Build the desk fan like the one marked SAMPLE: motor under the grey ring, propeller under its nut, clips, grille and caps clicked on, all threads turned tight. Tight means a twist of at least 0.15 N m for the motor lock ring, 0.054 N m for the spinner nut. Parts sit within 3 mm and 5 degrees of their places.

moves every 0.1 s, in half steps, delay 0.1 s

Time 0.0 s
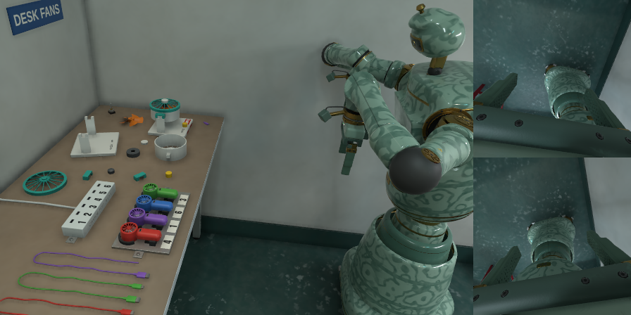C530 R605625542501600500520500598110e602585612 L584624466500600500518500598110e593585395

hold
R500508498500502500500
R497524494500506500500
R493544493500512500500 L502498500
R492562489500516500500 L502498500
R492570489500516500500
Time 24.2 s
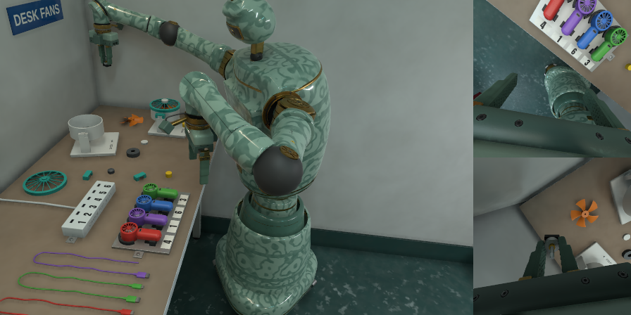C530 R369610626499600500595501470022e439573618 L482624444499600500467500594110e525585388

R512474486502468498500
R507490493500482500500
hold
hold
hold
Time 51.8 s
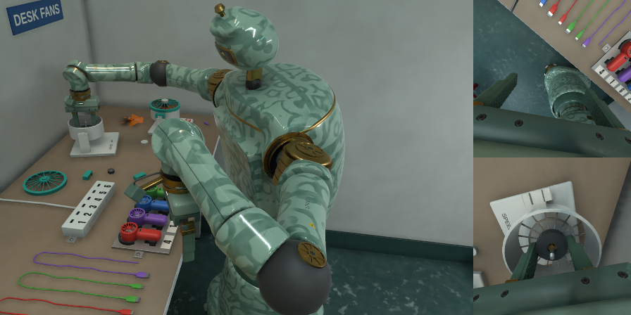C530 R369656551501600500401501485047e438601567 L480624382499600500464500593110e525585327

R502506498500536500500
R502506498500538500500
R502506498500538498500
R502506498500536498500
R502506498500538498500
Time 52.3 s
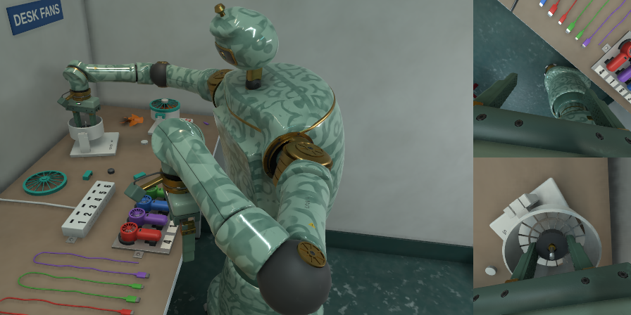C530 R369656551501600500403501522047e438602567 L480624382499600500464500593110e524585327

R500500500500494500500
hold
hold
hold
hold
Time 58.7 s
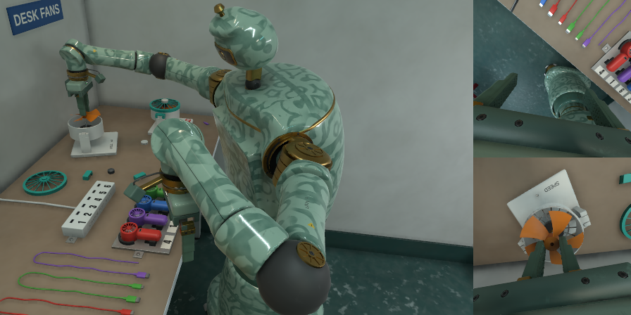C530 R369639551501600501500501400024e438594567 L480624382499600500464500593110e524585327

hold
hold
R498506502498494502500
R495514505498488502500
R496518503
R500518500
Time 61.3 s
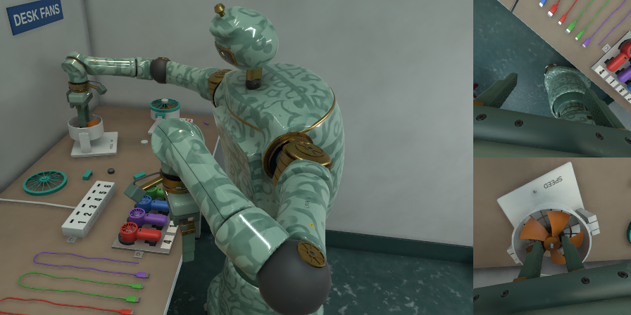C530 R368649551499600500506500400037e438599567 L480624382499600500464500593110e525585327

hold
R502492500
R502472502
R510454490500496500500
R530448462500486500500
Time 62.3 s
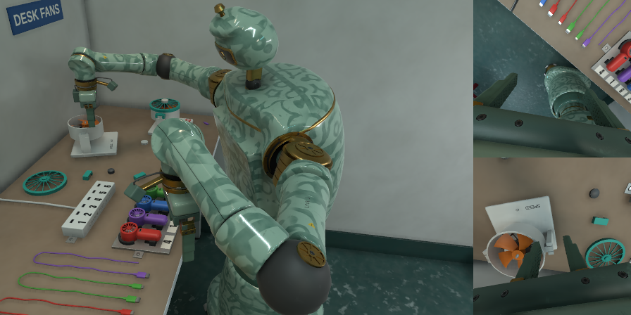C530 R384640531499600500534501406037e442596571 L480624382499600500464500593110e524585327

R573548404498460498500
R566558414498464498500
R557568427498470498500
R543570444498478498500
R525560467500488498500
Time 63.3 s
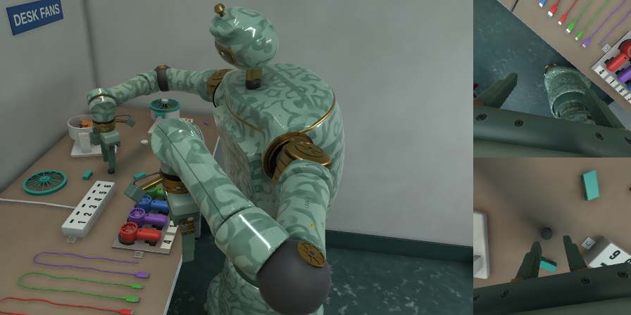C530 R402662506500600500565500424037e439606567 L480624382499600500464500593110e525585327

R497514507
R496528513
R498534513
R497530509500502500500
R499526504
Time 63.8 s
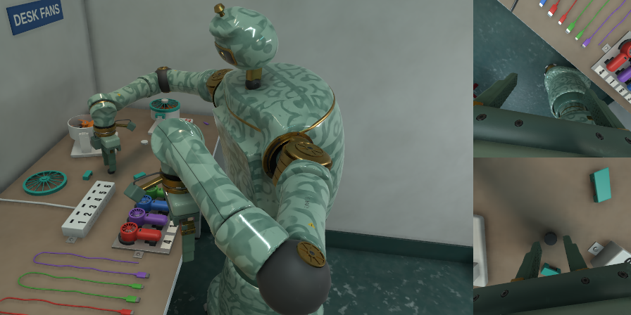C530 R401669508500600500564500423037e440608568 L480624382499600500464500593110e525585327

R500520502
R502512502
hold
hold
R500498500500500500475
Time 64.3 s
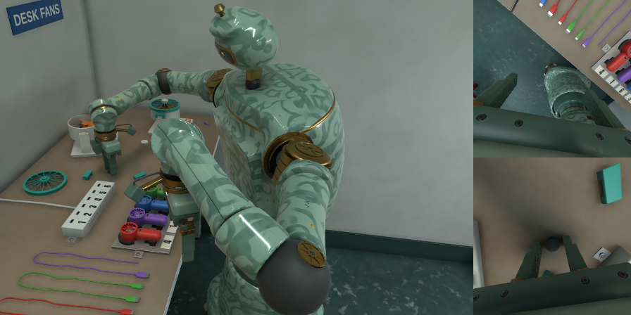C530 R402672508500600500564500423037e441609568 L480624382499600500464500593110e525585327

hold
hold
hold
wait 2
R500478500
R499456504500498500500
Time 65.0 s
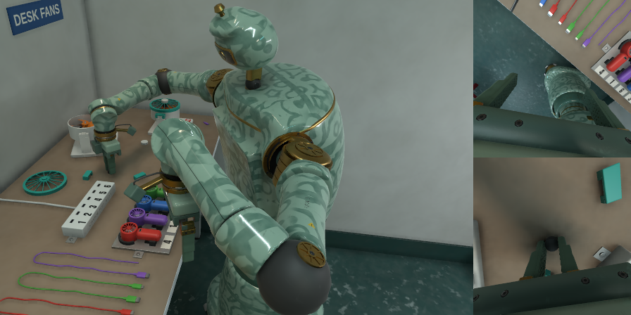C530 R401672508500600500564500423021e441609568 L480624382499600500464500593110e525585327

R490434514500488500500
R480422528500476500500
R465418547502460500500
R456424560502448502500
R447430570500438502500
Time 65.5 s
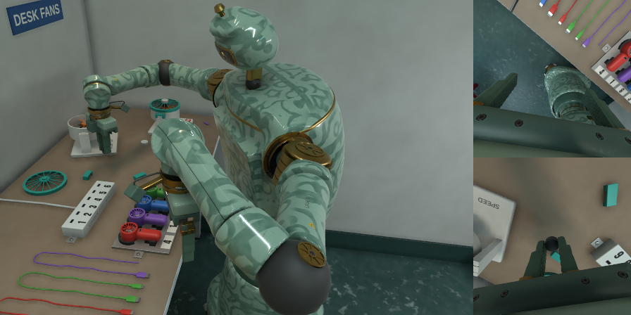C530 R396653515500600500579500439021e441602570 L480624382499600500464500593110e525585327

R442436577500434500500
R441446579502432500500
R437452582502428502500
R437462582502426502500
R439472580502430502500
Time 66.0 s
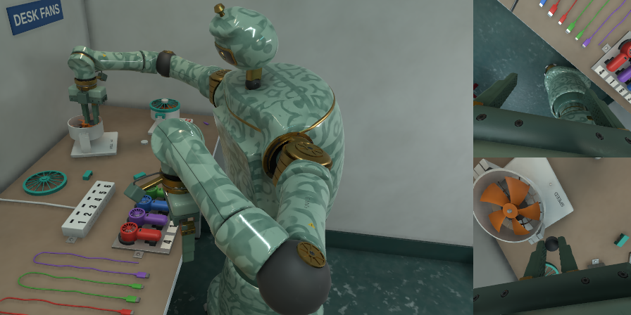C530 R379637538501600499600499503021e441592571 L480624382499600500464500593110e525585327

R447488568502438502500
R457500556502450502500
R472514537502466502500
R483522521502480502500
R493518509
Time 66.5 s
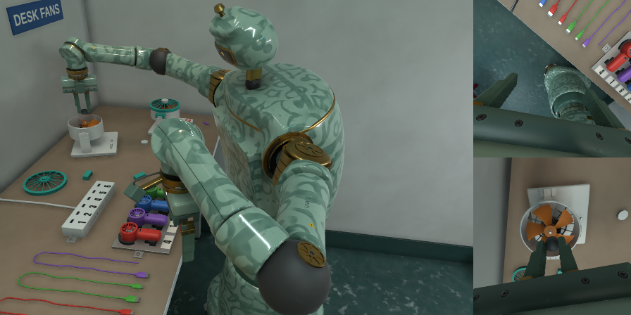C530 R369637551500600500592500540021e438590568 L480624382499600500464500593110e525585327

hold
hold
hold
R502514498
R501526496498500498500
R501528496
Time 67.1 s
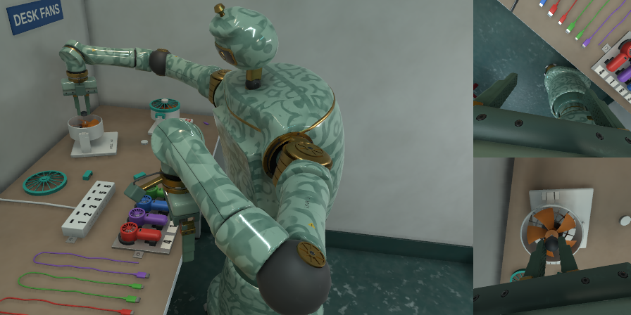C530 R369640551500600500591500542021e438592567 L480624382499600500464500593110e525585327

R502522498500500498500
R500518498
R500516500
R502510500
hold
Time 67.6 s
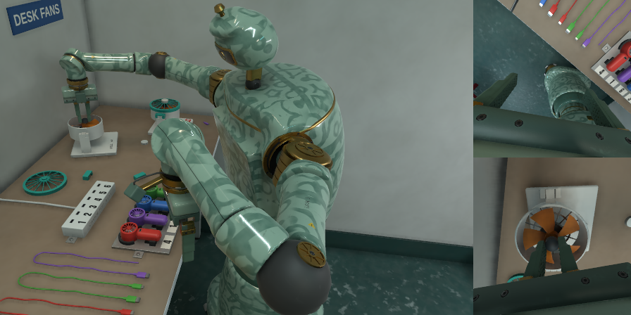C530 R368646551501600500591499542021e438594567 L480624382499600500464500593110e524585327

hold
R500502500500546500500
R500500500500592500500
R500500500500612498500
R500500500500612498500
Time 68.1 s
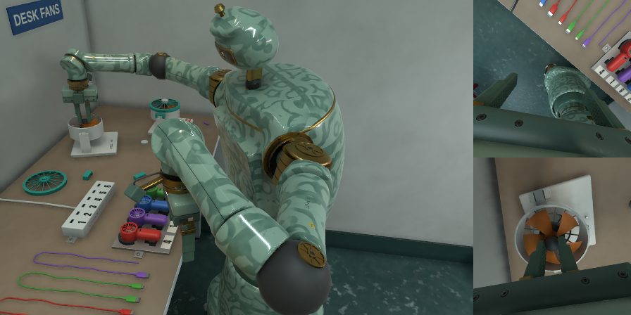C530 R368646551501600500600499500021e438595567 L480624382499600500464500593110e525585327

R502500500502610500500
R502500500502612500500
R500500500500612500500
R500500500500614500500
R502500500500612500500
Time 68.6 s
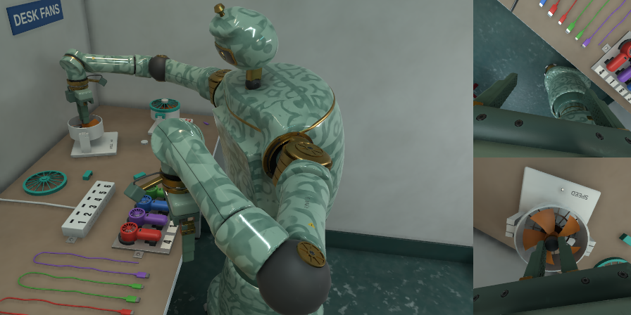C530 R368646551501600500552499414021e438597567 L480624382499600500464500593110e525585327

R502502500500614498500
R502502500500612498500
R502502500500614498500
R502502500500612500500
R502502500500612498500
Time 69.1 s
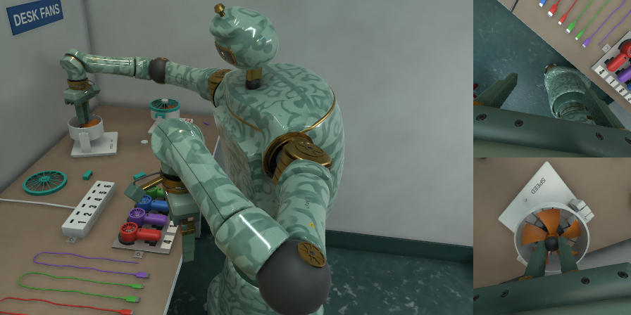C530 R368646551501600500453500412021e438599566 L480624382499600500464500593110e525585327

R502502500500614498500
R502502500502612498500
R502502500500610498500
R502502500500610498500
R502502500502614498500
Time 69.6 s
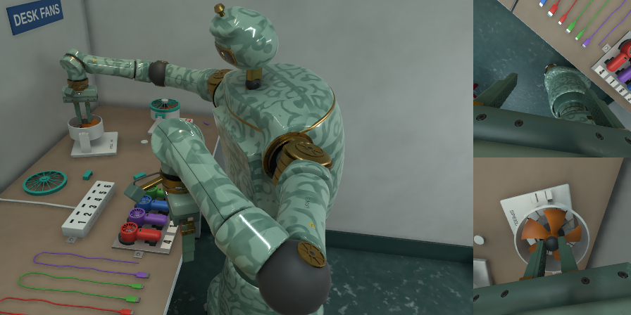C530 R368646551501600499400501495021e437602566 L480624382499600500464500593110e525585327

R502502498502614498500e500502498
R502502498500614500500
R502502500500612500500e500500502
R502502500500610498500
R502502500500604498510e500500500
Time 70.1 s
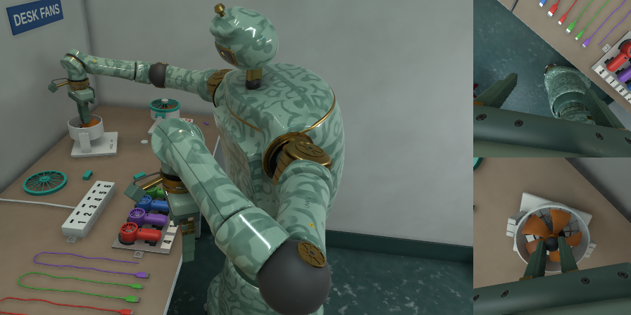C530 R369646551501600500445500584021e437603566 L480624382499600500464500593110e525585327

R502502498498568498509
hold
R502498500498504500500
R502498502500492500500
R500498502500454500500
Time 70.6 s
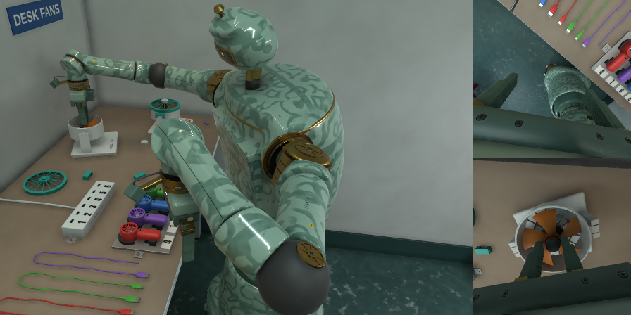C530 R369647551501600499482501598030e437603566 L480624382499600500464500593110e524585327

R500496500500412500500
R500496500498392502500
R500498500498388502500
R500498500500388502500
R500498502500388500500
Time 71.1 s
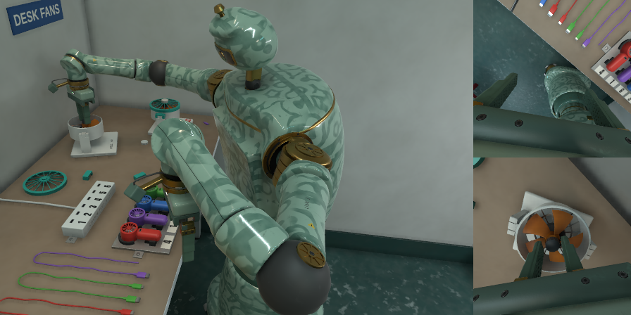C530 R368647551501600499415501553030e438600566 L480624382499600500464500593110e524585327

R500498502500388500500
R500498500498388500500
R502498500498388502500
R500498500498388502500
R500500500500390500500
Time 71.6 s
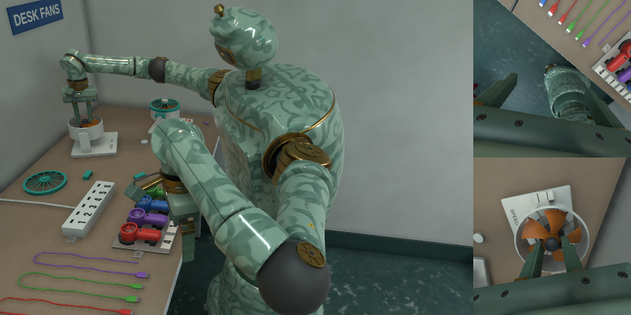C530 R368646551501600499407501462030e438598567 L480624382499600500464500593110e524585327

R500498500500388500500
R502498500498386502500
R502498500498388502500
R500500500500390500500
R500498500500386500500
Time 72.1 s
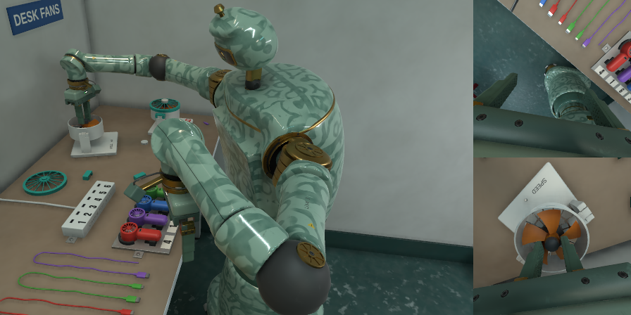C530 R368647551501600500495500400030e437595567 L480624382499600500464500593110e524585327

R502498500498388500500
R502498500498388500500
R502500500498388502500
R500498500498388502500
R502498500500388500500
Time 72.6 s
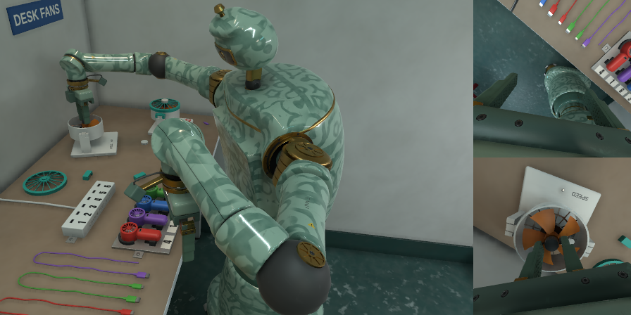C530 R368647551501600500583499444030e438593567 L480624382499600500464500593110e524585327

R502498500500386500500
R502500500500388500500
R500498502498396500500
R500498500498434500500
hold
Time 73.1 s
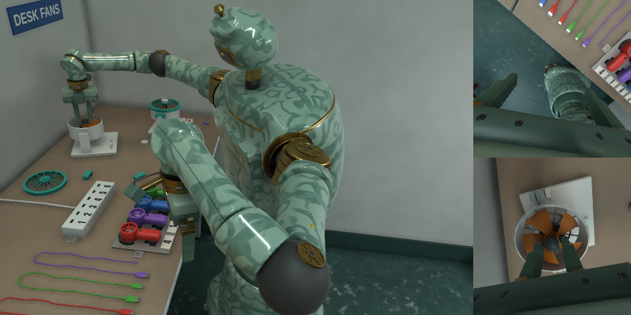C530 R368646551501600499593499538030e438592567 L480624382499600500464500593110e524585327

hold
R502498500500500500482
hold
hold
hold
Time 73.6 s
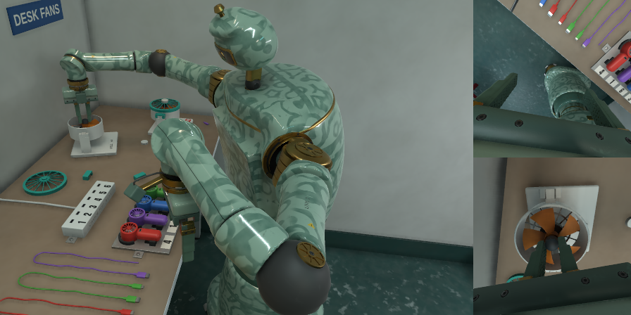C530 R369646550501600499591499542021e438592567 L480624382499600500464500593110e524585327

R500498500500508500500
R500500500500546500500
R500502500502588500500
R500502500502608500500
R500502502500612500500
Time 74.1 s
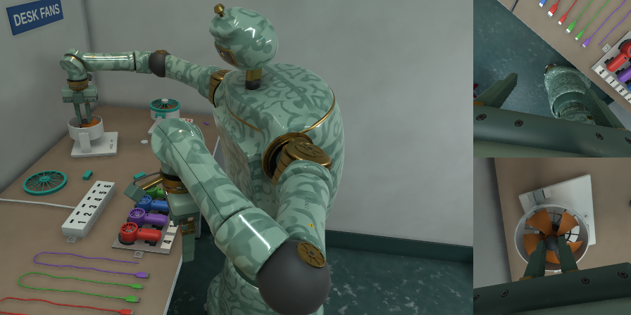C530 R368646550501600500600499501021e438593567 L480624382499600500464500593110e524585327

R502502502500612500500
R502502502500612500500
R502502500500614498500
R502502500500612498500
R502502500500612498500
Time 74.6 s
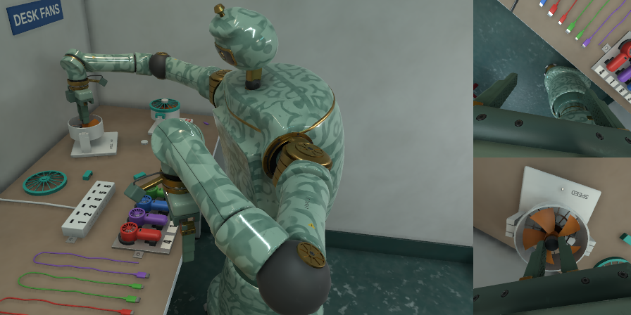C530 R368647551501600500552500414021e438595567 L480624382499600500464500593110e524585327

R502502500500612498500
R502502500500614498500
R502502500500614498500
R502502500500614498500
R502502500500612498500
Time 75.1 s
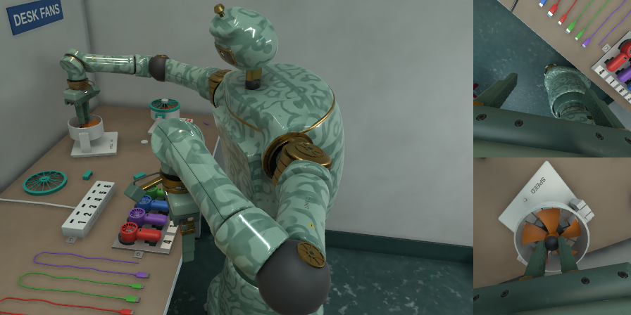C530 R368647551501600500452501412021e437597567 L480624382499600500464500593110e524585327

R502502500500610500500
R502502498500612500500
R502502498500612500500
R502502498500612498500
R502502498500612498500
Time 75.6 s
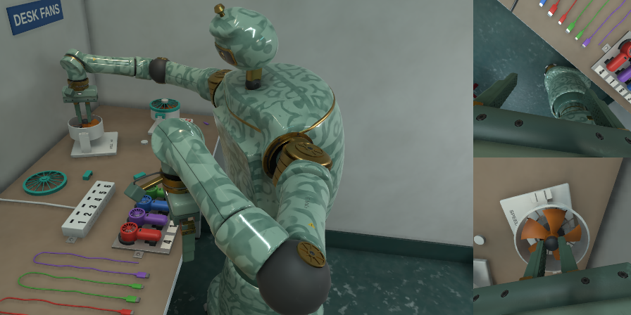C530 R368647551501600500401501486021e438599567 L480624382499600500464500593110e524585327

R502502498500610500500
R502502498500610500500
R502502498500614500500
R502502498500612498500
R500502498500606498510
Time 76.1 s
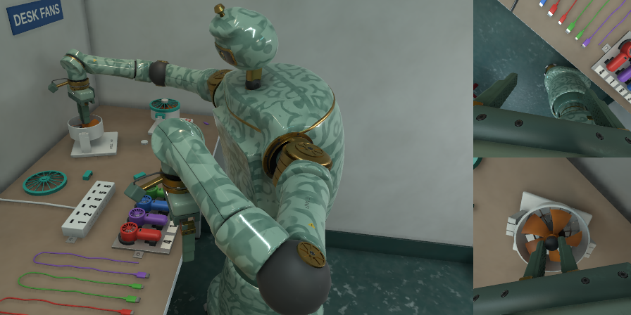C530 R369647551501600500437500578021e438601566 L480624382499600500464500593110e524585327

R500502498498564500509
R502502500498526500500
hold
hold
R500498500
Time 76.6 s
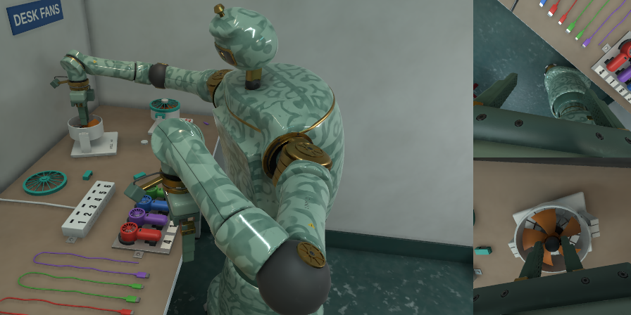C530 R369647551501600499483501598030e437603566 L480624382499600500464500593110e524585327

hold
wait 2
R502498500500454500500
R500496500500408502500
R500496500500388502500
R500498500498388500500
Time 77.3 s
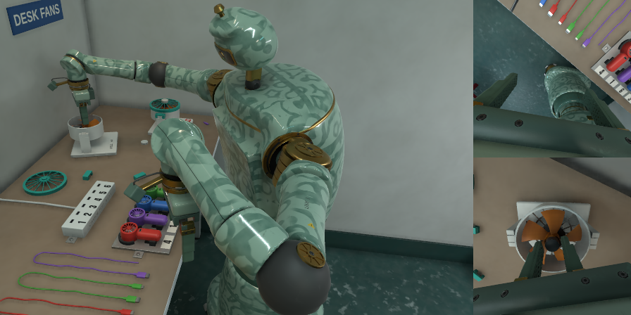C530 R368647551501600500443501582030e437602566 L480624382499600500464500593110e524585327

R500500500498388500500
R500498502500388502500
R502498502500388502500
R500498500498388500500
R500498500498390500500
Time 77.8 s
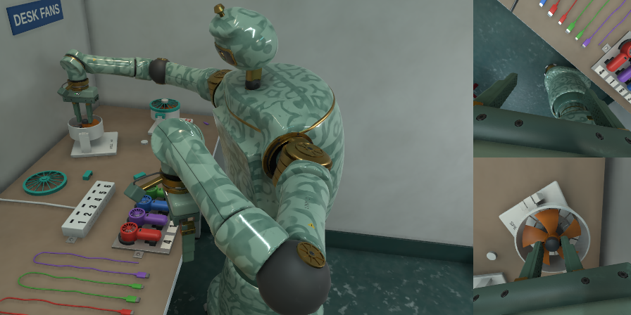C530 R368647551501600499402501482030e437599566 L480624382499600500464500593110e524585327

R500498500500390502500
R500498500500388502500
R502498500498388500500
R500500500498390500500
R500500500500388502500
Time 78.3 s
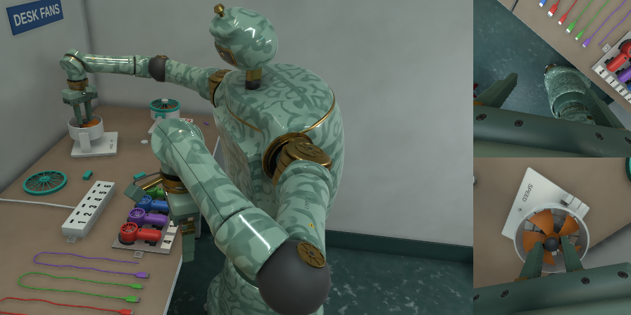C530 R368647551502600499455500411030e437597567 L480624382499600500464500593110e524585327

R502498500500388502500
R502498500498388500500
R500498500498388500500
R500498500498388500500
R502498500500390500500
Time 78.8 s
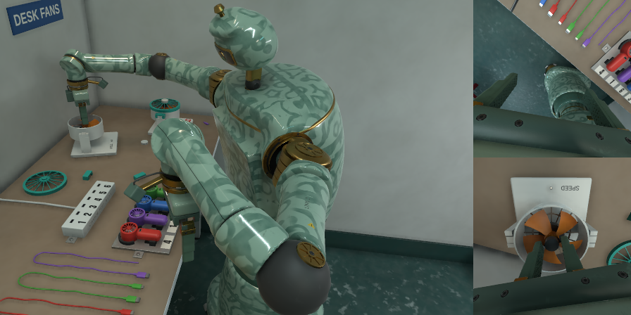C530 R368647551501600499562499422030e438594567 L480624382499600500464500593110e524585327

R502498500500388502500
R502498500498388502500
R502500500498388500500
R500498500500390500500
R502498500500396500500
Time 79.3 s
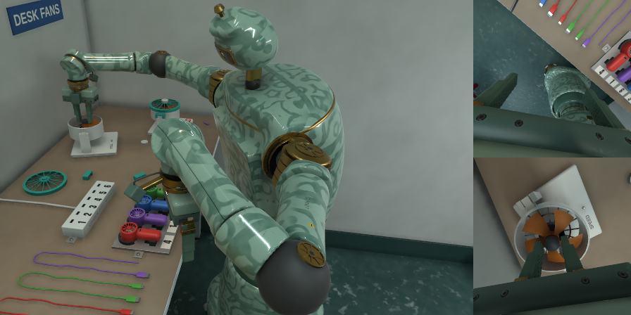C530 R368647551501600500599499514030e438593567 L480624382499600500464500593110e524585327

R502498500500434500500
R500498502500476500500
hold
R502500500500500500482
hold
